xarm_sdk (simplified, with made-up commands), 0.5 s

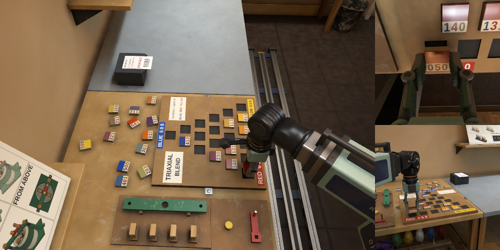R 414 -310 57, 0 0 -100, 0 -100 0, 35. Base. Camera 594 132 842, 2 -60 -80, -100 -3 0
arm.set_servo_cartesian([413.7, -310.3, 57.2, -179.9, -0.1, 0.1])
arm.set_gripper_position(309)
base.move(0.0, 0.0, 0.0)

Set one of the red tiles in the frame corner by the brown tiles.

arm.set_servo_cartesian([412.9, -307.6, 31.5, -179.9, -0.1, 0.1])
arm.set_gripper_position(231)
base.move(0.0, 0.4, 0.0)
